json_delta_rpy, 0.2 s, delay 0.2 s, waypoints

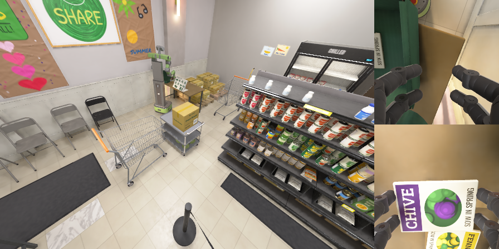R 408 -180 68, 0 0 -100, 30 95 0, 99, tips 19 -58 147, 18 57 147, -18 57 147, -18 -58 147. L 398 252 97, 0 0 -100, 12 99 0, 37, tips 18 27 146, 18 -27 146, -18 -26 146, -18 27 146. Base. Camera -2823 -1781 1438, 72 25 -64, 36 -93 5

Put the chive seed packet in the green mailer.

{"right": {"position": {"x": -62.6, "y": 40.9, "z": 33.2}, "rotation": {"roll": -0.3, "pitch": 0.2, "yaw": -1.1}, "grip": 0.67, "thumb": {"thumb_x": 0.0, "thumb_y": 8.0, "thumb_z": 0.8}, "index": {"index_x": 0.0, "index_y": -13.4, "index_z": 1.1}, "middle": {"middle_x": 0.0, "middle_y": -14.1, "middle_z": 1.0}, "ring": {"ring_x": 0.0, "ring_y": 14.8, "ring_z": 1.0}}, "left": {"position": {"x": -0.9, "y": -0.2, "z": 0.5}, "rotation": {"roll": -0.2, "pitch": 0.0, "yaw": 0.3}, "grip": 0.29, "thumb": {"thumb_x": 0.0, "thumb_y": 0.2, "thumb_z": 0.1}, "index": {"index_x": 0.0, "index_y": 0.3, "index_z": -0.4}, "middle": {"middle_x": 0.0, "middle_y": 0.5, "middle_z": -0.5}, "ring": {"ring_x": 0.0, "ring_y": -0.6, "ring_z": 0.5}}, "base": {"forward": 0.4, "left": 0.0, "turn_left": 0.0}}
